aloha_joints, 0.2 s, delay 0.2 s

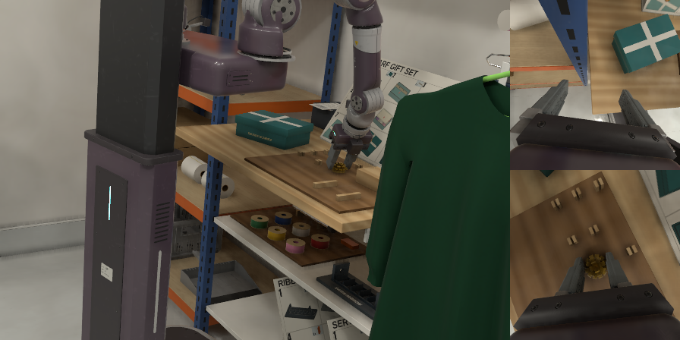R joints 20 26 86 58 80 29 21, 384 -190 30, 23 42 -88, 88 -47 1, 40. L joints 48 9 64 94 83 29 28, 357 352 160, 46 -21 -86, -42 -91 0, 94. Torso joints 811. Base. Camera -1110 -1280 568, 70 65 -30, 70 -71 10
[0.830, 0.149, 1.111, 1.634, 1.450, 0.513, 0.490, 1.00, 0.341, 0.455, 1.496, 1.008, 1.400, 0.505, 0.364, 0.43, 0.811, 0.000, 0.000, 0.000]

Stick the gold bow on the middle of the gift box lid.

[0.830, 0.150, 1.110, 1.633, 1.449, 0.513, 0.491, 1.00, 0.326, 0.224, 1.436, 1.248, 1.325, 0.512, 0.466, 0.38, 0.811, 0.000, 0.000, 0.000]
